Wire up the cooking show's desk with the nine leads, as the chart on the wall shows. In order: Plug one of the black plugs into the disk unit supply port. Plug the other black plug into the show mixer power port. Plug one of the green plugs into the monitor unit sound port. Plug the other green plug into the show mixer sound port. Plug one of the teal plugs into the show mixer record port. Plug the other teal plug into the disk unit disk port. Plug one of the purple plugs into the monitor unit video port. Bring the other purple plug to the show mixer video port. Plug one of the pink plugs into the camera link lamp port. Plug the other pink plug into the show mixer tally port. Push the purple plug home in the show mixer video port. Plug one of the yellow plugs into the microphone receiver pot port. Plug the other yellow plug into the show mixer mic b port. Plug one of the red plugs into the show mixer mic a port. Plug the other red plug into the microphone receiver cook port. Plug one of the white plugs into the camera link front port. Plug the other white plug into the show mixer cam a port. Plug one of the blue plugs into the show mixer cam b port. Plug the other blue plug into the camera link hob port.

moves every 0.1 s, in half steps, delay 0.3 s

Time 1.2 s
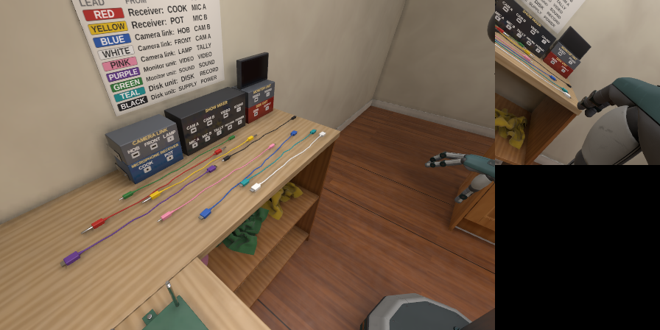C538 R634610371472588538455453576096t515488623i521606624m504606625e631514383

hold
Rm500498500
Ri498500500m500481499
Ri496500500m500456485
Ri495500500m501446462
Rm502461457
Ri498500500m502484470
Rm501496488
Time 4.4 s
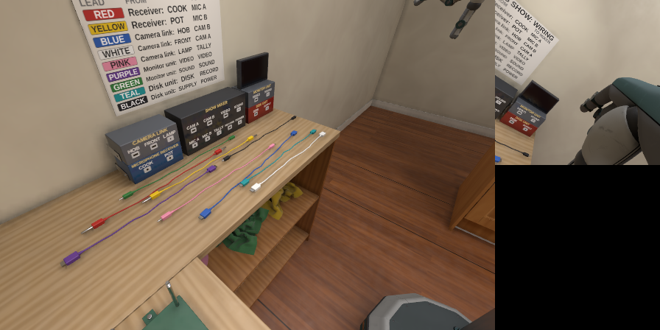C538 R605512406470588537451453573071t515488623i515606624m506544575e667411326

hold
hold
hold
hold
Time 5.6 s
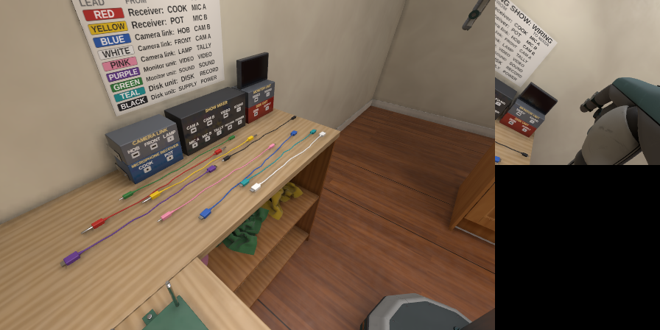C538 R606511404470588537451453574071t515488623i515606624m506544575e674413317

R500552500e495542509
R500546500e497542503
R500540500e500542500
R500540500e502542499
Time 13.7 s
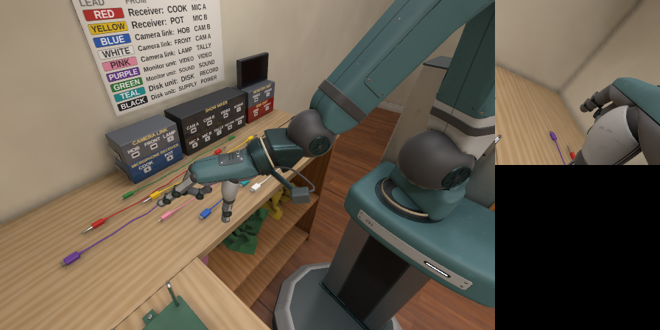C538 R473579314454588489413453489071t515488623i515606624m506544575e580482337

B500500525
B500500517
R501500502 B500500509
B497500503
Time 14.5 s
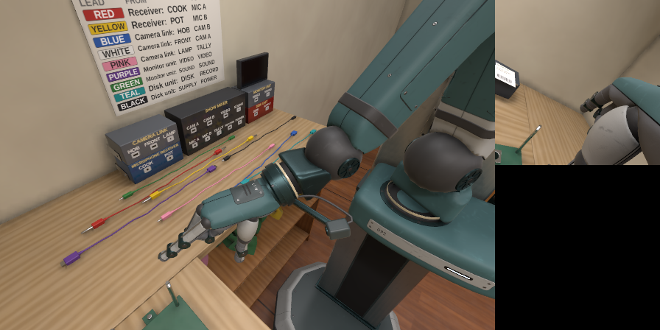C538 R479579295456588482415453475071t515488623i515606624m506544575e582482335

B447500499
B440500499
B436500499
B434500499
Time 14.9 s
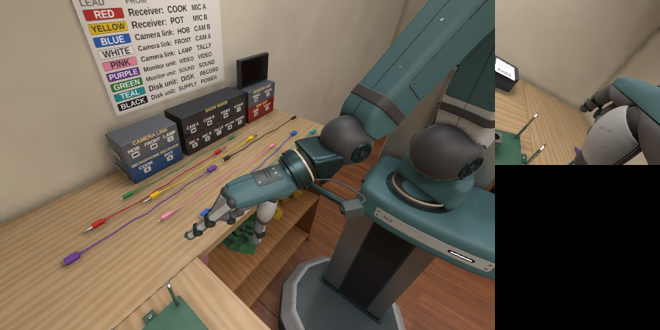C538 R488579305456588482415453475071t515488623i515606624m506544575e591482345

B434500499
B436500499
B439500499
B445500500
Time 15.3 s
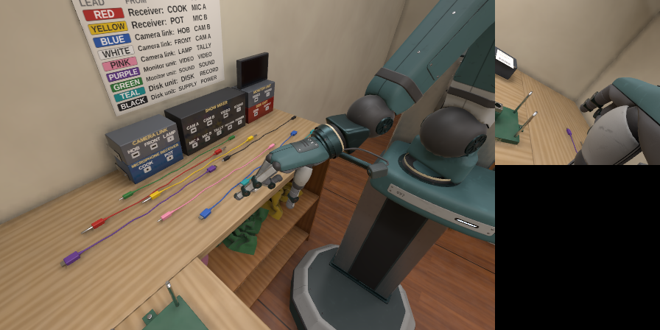C538 R506579326456588482415453475071t515488623i515606624m506544575e609482365

B454500500
B463500500
B473500500
B485500500
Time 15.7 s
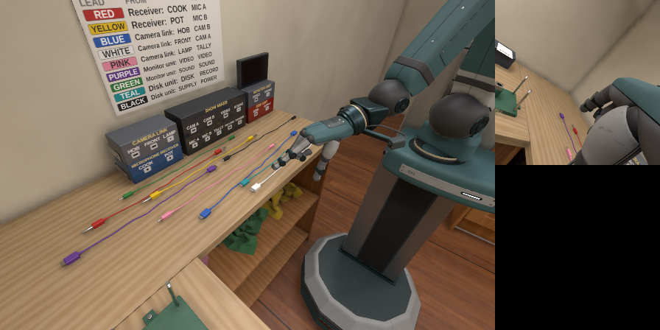C538 R524579346456588482415453475071t515488623i515606624m506544575e626482385

hold
hold
hold
hold
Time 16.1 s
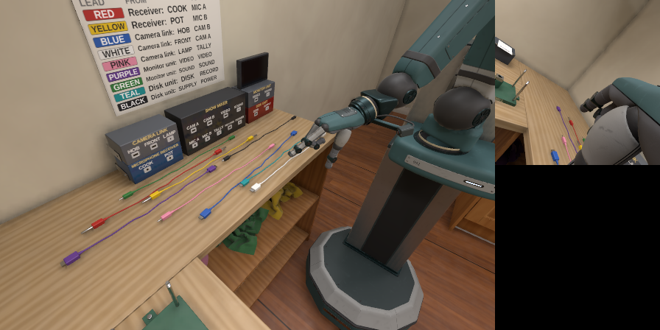C538 R532579356456588482415453475071t515488623i515606624m506544575e634482394

R484508524502506499500t500504501i500496501
R466518550505514496500t500512501i500489501
R465526585508520493500t500512501i500487501
R476528613508526493500t500513500i500487500
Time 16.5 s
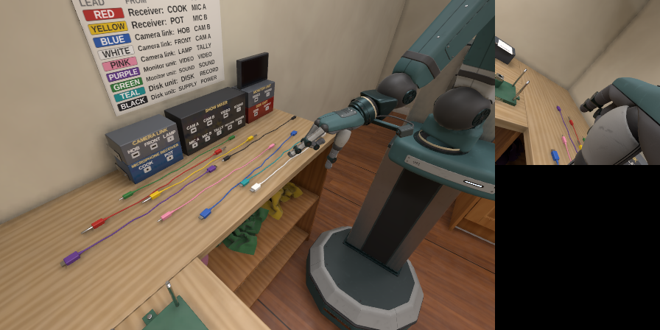C538 R531579355456588482415453475071t515488623i515606624m506544575e634482394

R487532630507528491500t500512500i500487500
R493534636509530490500t500513500i500487500
R500534642509532490500t500513500i500487500
R507532648508532488500t500511500i500488500
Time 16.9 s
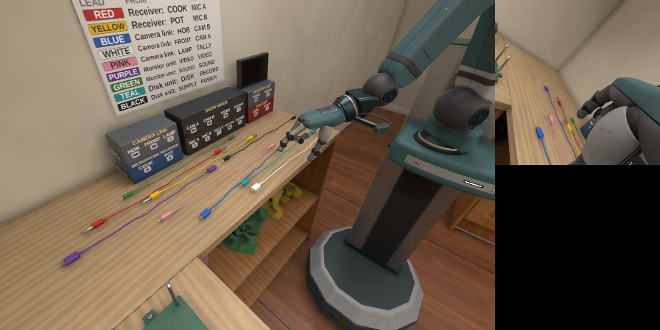C538 R525584371458590492411457485050t515502624i516591625m506544575e629482394

R520532649506532489500t500509500i500489500
R532534647506534489500t500509500i500496500
R544534644506532489500t500504500i500496500
R549534640506532487500t501506498i501491498m500500499
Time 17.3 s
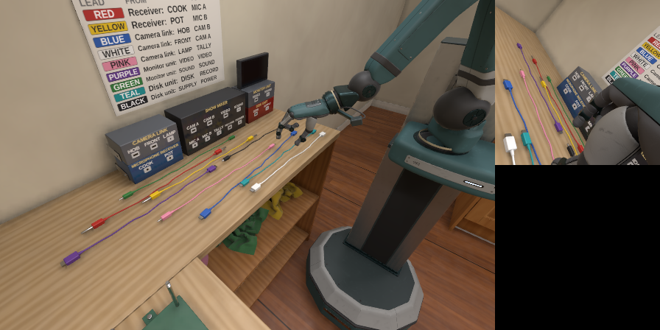C538 R525591400465594505406465504026t515517624i516574625m506544575e625483396

R556532633504532488500t500503500i500498500m500500499
R561532627504530488500t501511498i501491498m500500499
R557534624501528487500t499500501i499503501m500500501
R548534623501528487500t500508498i500492498m500500499
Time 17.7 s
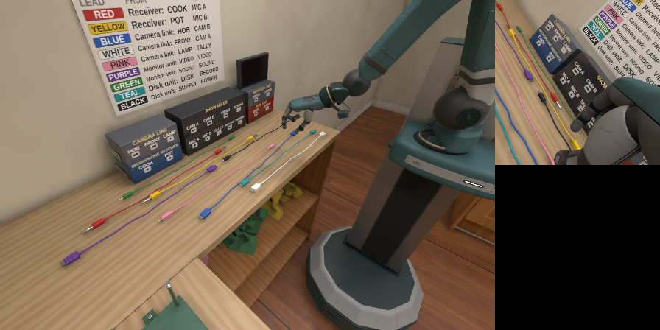C538 R533599429475596514407472524014t515525624i516566625m506544574e621484401

R537534627499526487500t499496501i499505501m500500501
R529532633499524487500
R523532635499520487500m500500501
R522534633499520487500
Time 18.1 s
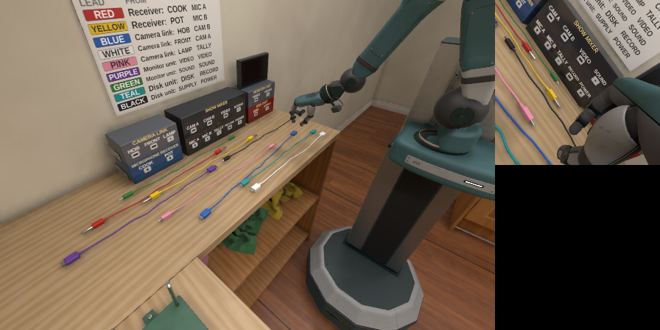C538 R544606454488597519412481543006t515531624i516562624m506544574e617485409

R522534633497518488500
R522532633498516490500
R522532633498514490500
R522532627496514491500
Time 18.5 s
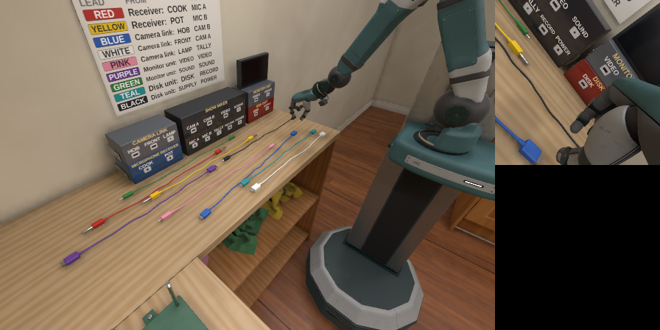C538 R549613481499598518419489557012t515528624i515566625m506544574e610491423

R518526605497510493500
R515520576498506494500
R510510541
hold
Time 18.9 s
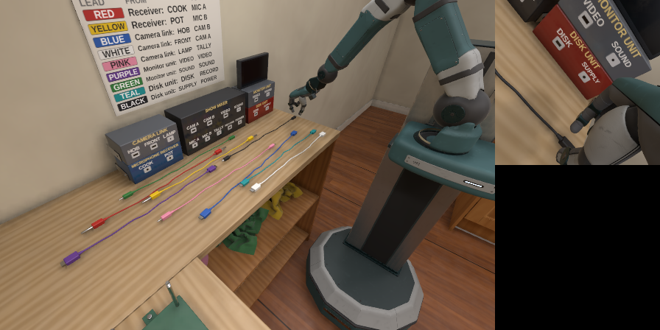C538 R553620508509599514425497566012t515527624i515566625m506544574e606501439

hold
hold
R501500502500500500500
hold
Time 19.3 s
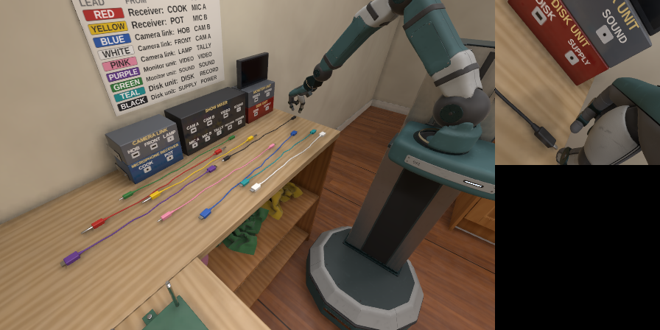C538 R555623518512598512427500568012t515527624i515566625m506544574e605506445

R493504494
R479514485499498503500
R476528482
R485540489
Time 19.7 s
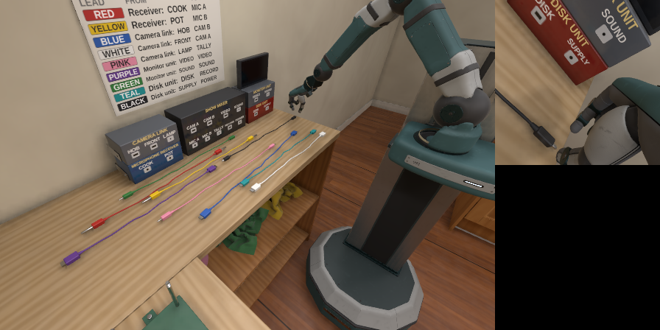C538 R555623518512598513427500568012t515527624i515566625m506544574e605506445

R494536496498500501500
R497522497
R497508499
R499504498
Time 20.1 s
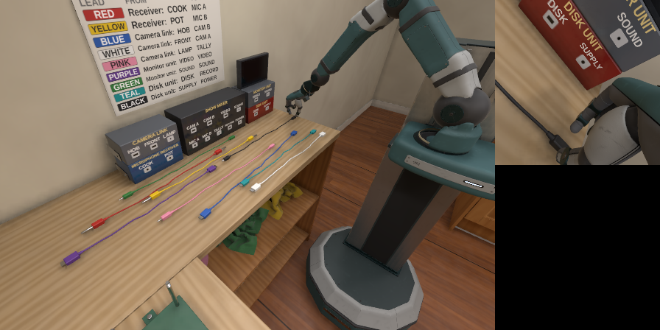C538 R551629515511599512426500567012t515527624i515566625m506544574e602509446

R500506500
hold
hold
R502502499
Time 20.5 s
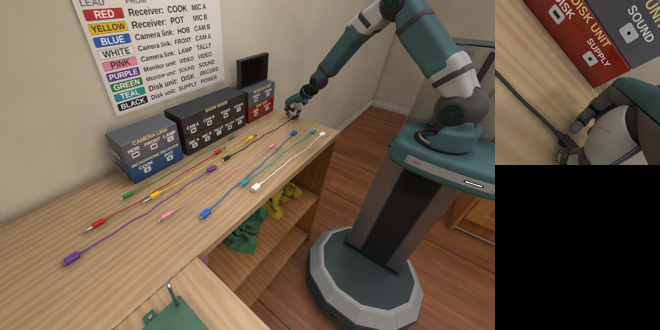C538 R551631515511599512426500568012t515527624i515566625m506544574e601510447

R502498499t501500500
Rt501499500i499501501
R500498500t500505500i499496500
Ri500495500
Rt500505500i501493500
Rt500505500i501494500
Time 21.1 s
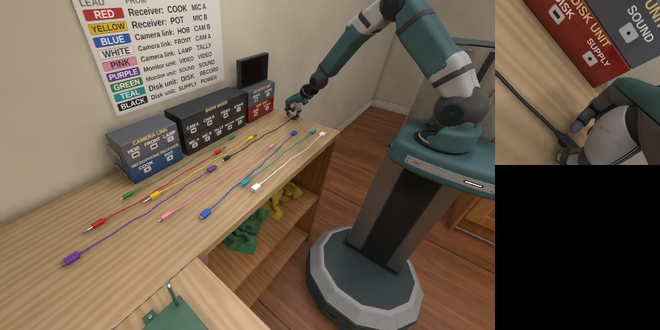C538 R551631515511599511426500568013t515527624i515567626m506544574e601510447

Rt500504500i501494500
Rt500504500i501494500
Rt500502499i500497499
Ri500497498m500500498
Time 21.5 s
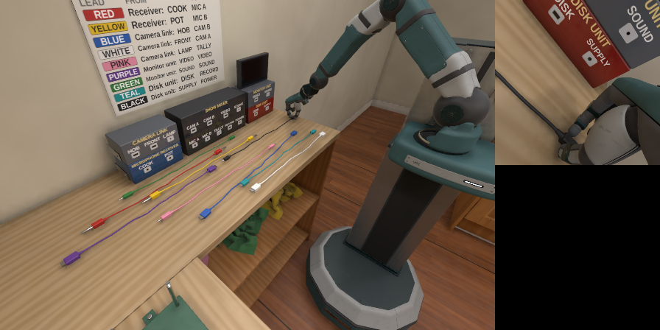C538 R551631515511599511426500568003t515533624i516560626m506544574e601510447

R499500498502498499500m500500497
R499500498507490495500m500500497
R499500496513480490500m500500498
R499500496518470486500
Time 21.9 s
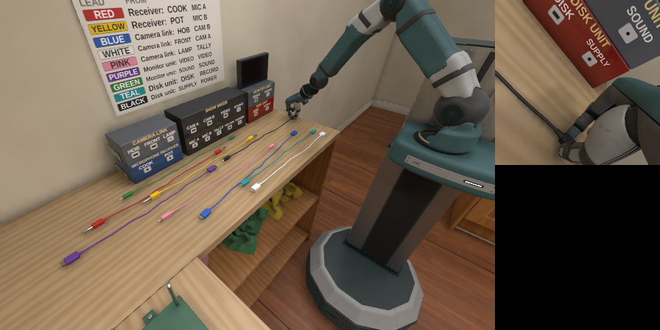C538 R551631515511599511426500568002t515534624i516558626m506544574e601510447

R498502494524464484500
R500502494528462485500
R502502493533464485500
R502502493534466487500
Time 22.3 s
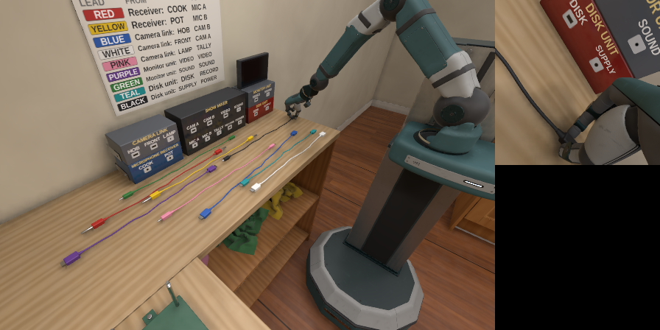C538 R550631515515596522418500557002t515533624i516557625m506544571e601510446

R502504493536468488500
R502506493539470489500
R502506493539474491500
R502504495534480493500
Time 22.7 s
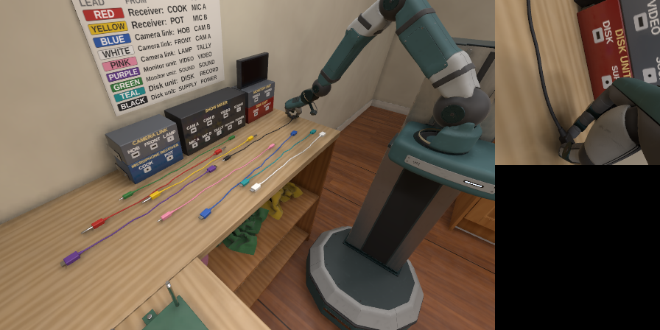C538 R551631514516587547405499533002t515533624i516557625m506544571e600510445

R500504496526486496500
R501502497
R500502500504498499500
hold
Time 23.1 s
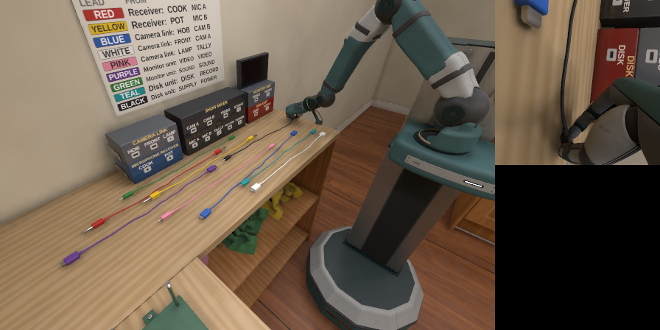C538 R551631514510569572401500513002t515533624i516557625m506544571e598512446

R500500500
Rt501505499i501497500m500500499
Rt501509498i501493498m500500498
R500496500t501512496i502489496m500500497
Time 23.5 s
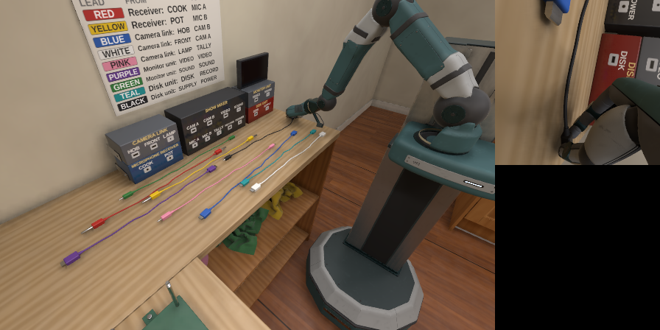C538 R551631514508564576401500510002t515533624i516557625m506544571e597513447

R498474501501498497500m500500497
R496452500502496495500t501512496i502489496m500500497
R487456499504488483500m500500497
R478478500505478470500m500500497
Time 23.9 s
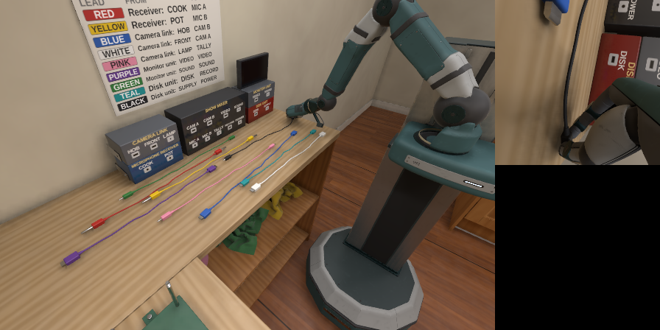C538 R551631514508565576401500510001t515535624i516557625m506544569e597513447

R473494502506474465500
R473498502507472467500m500501498
R473500502507472467500
R472502500507470467500
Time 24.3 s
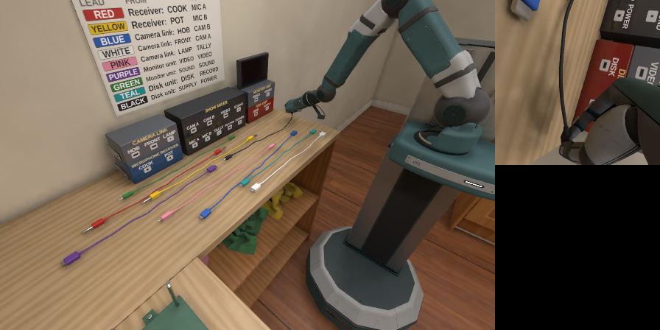C538 R548623514509561579401513501000t515535624i517557625m506544565e599507442

R472502500507470467500
R475502501507470469500
R475502501505470470500
R474502499505468470500
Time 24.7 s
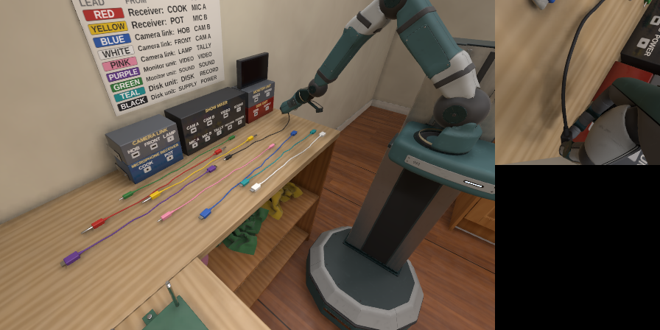C538 R542623515506555583409537482001t515535624i517557625m506545563e597508441

R475502501505468470500
R475502503504468473500
R472502505504468473500
R469500508503468475500
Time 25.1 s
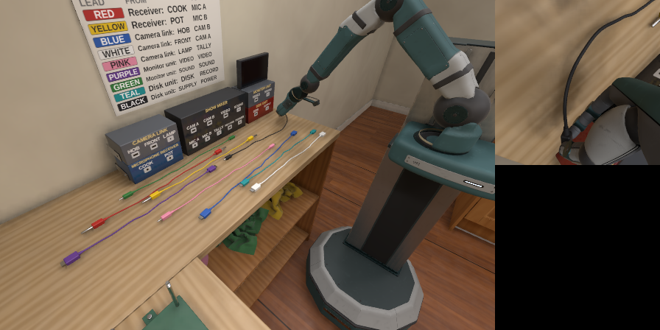C538 R536624515498550586426558465001t515535624i517557625m506545563e595510441

R464500518502478482500
R465500525501488491500
R477500518
R491500506
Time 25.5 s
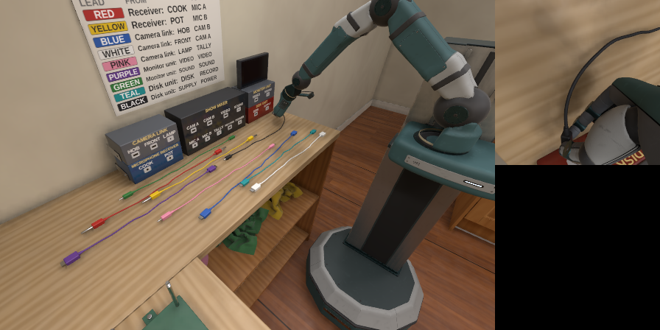C538 R530624517488549586450572452001t515535624i517557625m506545563e592513442

hold
hold
R500502500504494499500
R500502500510488498500
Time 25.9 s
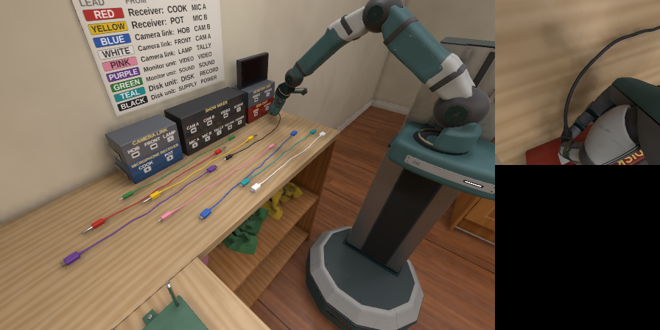C538 R525624520485549586456574450001t515535624i517557625m506545563e589516444

R503504501512484497500t502512496m500500499
R501504502512484497500
R500504500511486496500
R500504500509486496500
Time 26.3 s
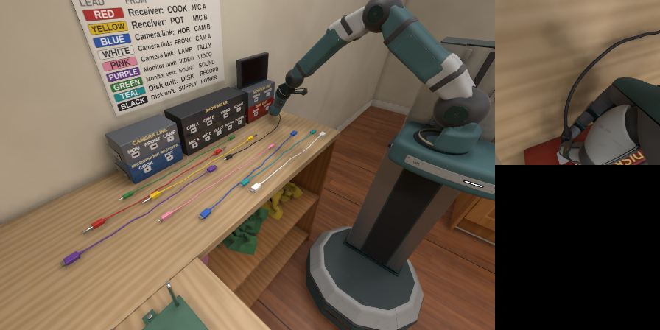C538 R525624520482546587458576450001t515535624i517557625m506545563e589516444

R500502500507492497500
R501502502
R499500503
R497500503500500500500
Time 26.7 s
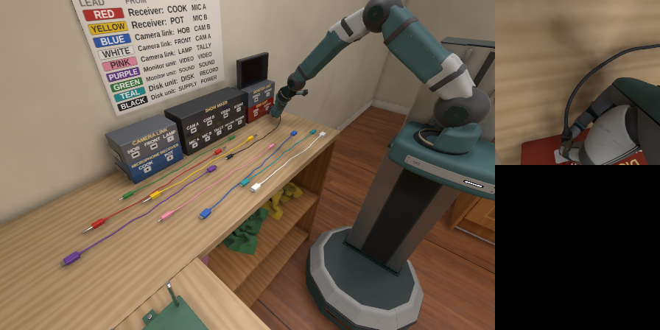C538 R524625520473540588466581453001t516535624i517557625m506545563e589516444

R495500504
R495500504502498499500
R495498504506494500500
R495500504509492501500
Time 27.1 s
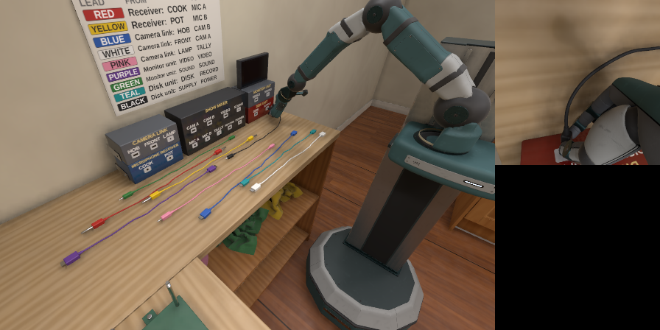C538 R524625521472539588467582453001t516535624i517557625m506545563e589517444

R496500506511490500500
R496502506513490499500
R496500506513490499500t499510497
R496500506510490498500
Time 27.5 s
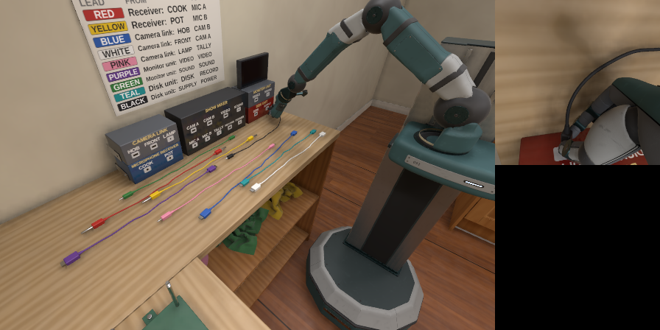C538 R524625521469536588468584455001t517536624i517557625m506545563e589517444

R495500504506494500500
hold
hold
R500498500
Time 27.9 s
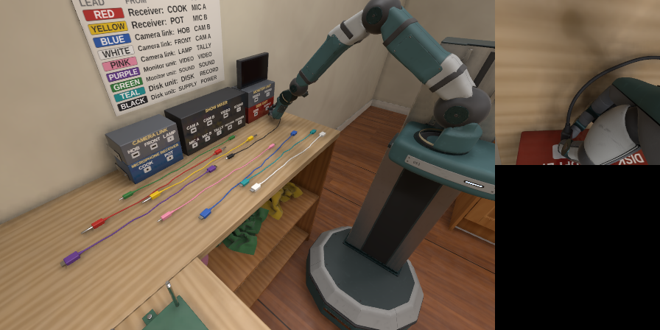C538 R524625521463529588473587459000t518536624i517557625m506545563e589518444

R507498495
R510498492
R513500489
R508500493
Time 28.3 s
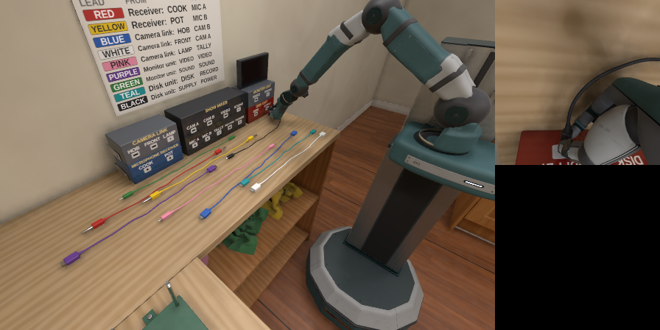C538 R524625521462528588473588460001t518536624i517557625m506545563e589517444

R503500497
hold
hold
R498498501493504498500
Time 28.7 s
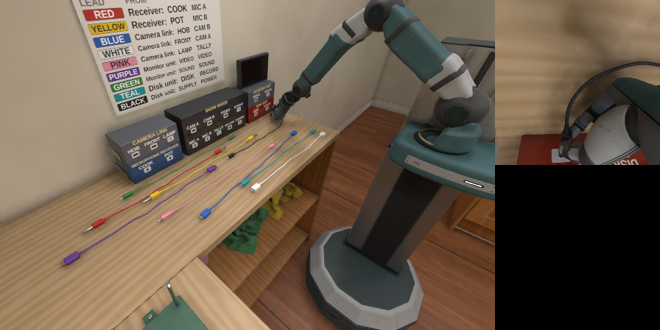C538 R526625519462528588472588460001t517535624i517557625m506545563e590516444

R497496503487508499500
R496496506484510498500
R496496506484512498500
R495496504486512497500
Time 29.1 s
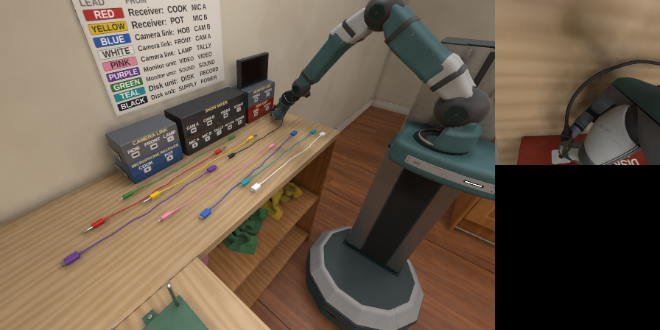C538 R526625519464531588472586458001t517535624i517557625m506545563e590516444

R495498504486510497500
R497500503490506497500
hold
R496500501
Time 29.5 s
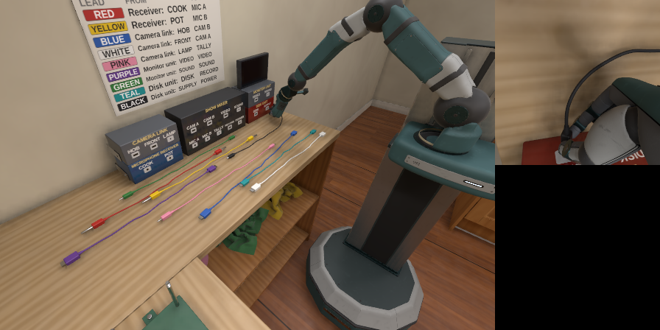C538 R525625520472541587470582451001t517535624i517557625m506545563e590516444

R495498504
R495500504
R497500503503498501500
R497500503507492502500
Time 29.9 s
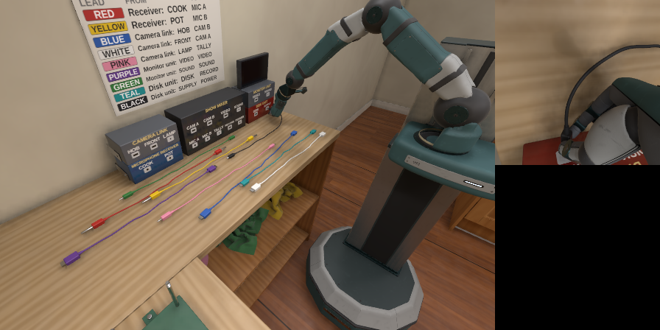C538 R524625521475544586470581450001t517535624i517557625m506545563e589517444

R497502503513486499500
R499504503514484499500
R499502503517484500500t499510497i502488496
R499502503517484500500
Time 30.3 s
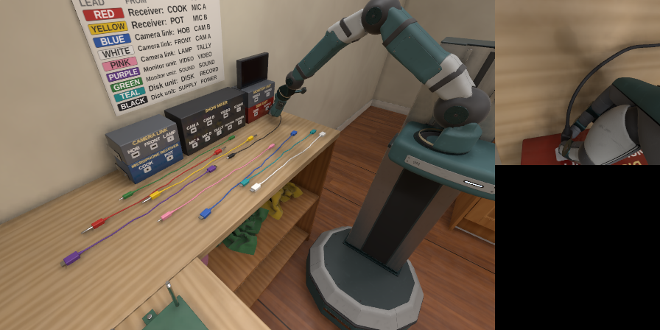C538 R524625522471541587472583451001t517535624i517557625m506545563e589518445

R499502503514486499500
R499502503508492499500
hold
hold
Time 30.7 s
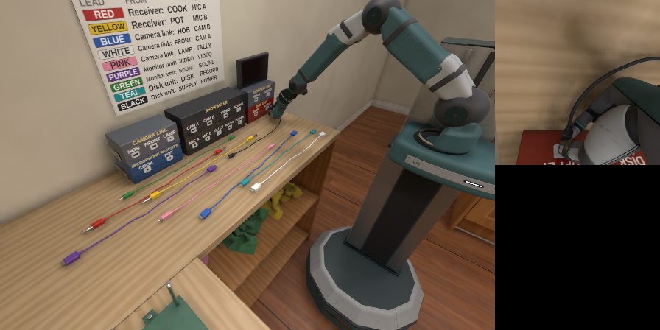C538 R524625522462531587478588459001t517535624i517557625m506545563e589518445

R493498503t499514495i501485494m500500501
R491498504t500523491i503476489
R490496506t501529487i505470484
R488494509t502529487
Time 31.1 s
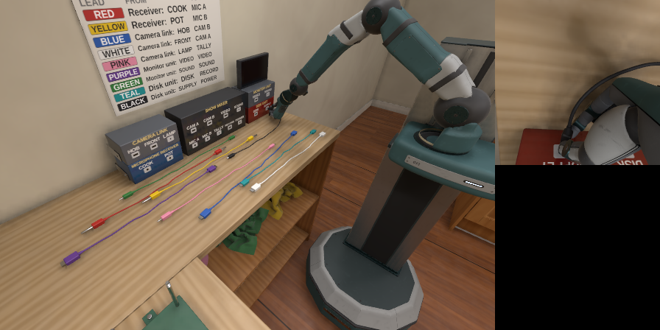C538 R524626522460529587479589460001t517535624i517557625m506545563e589518445

R489496511i506470484
R488498513m500500499
R487500516
R485502517
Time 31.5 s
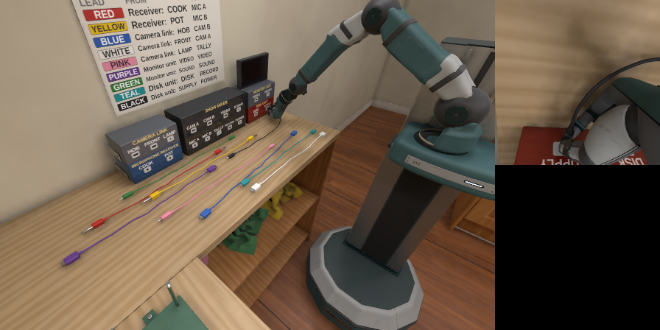C538 R523625522460530587479589460000t517537623i517557625m507545563e589518445

R485502512
R485500510503498501500
R483500511
R482498509
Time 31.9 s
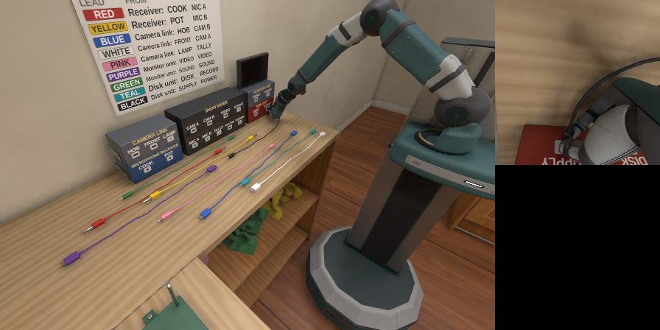C538 R522625523460530587479589460000t517537623i516557625m507545563e588519445

R485496510
R487496511
R494498507
R498500501
R498500501
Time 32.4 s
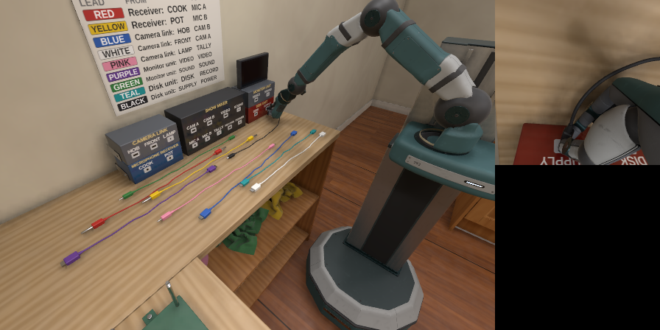C538 R522625523459529587479589460000t518537623i516557625m507545563e588519446

Rt502529486i506470484
hold
hold
Rt501515495i503484494
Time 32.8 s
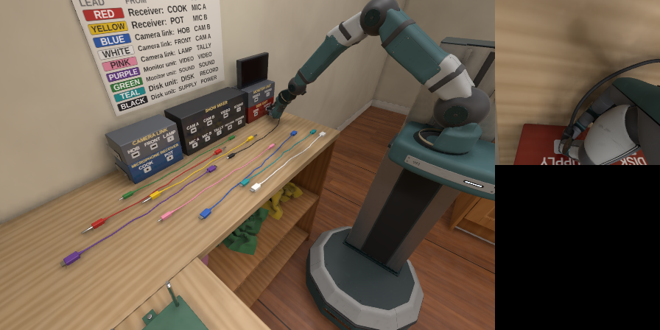C538 R522625523459529587479589461000t517537623i516557625m507545563e589519445

Rt500499500i499500500
Rt500498500i499502500
Rt500496500i499504500
Rt499494500i500506499m500500502
Rt498494500i499506499m500497504
Ri499504500m500500505
Rm500498505
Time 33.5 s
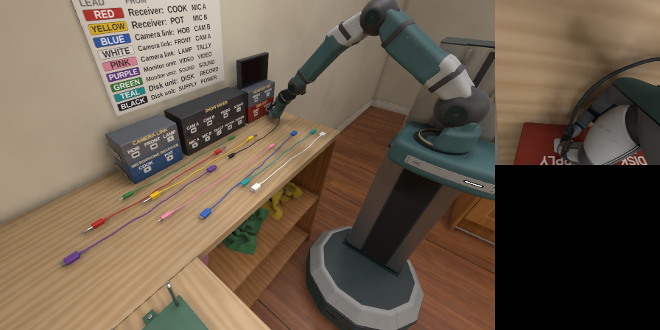C538 R522625524459529587479589461004t518533624i516561626m507545563e589519445

R509494484t499498501i500501501m500500507
R524484458
R526468434493506505500
R509456415482518515500m500501502
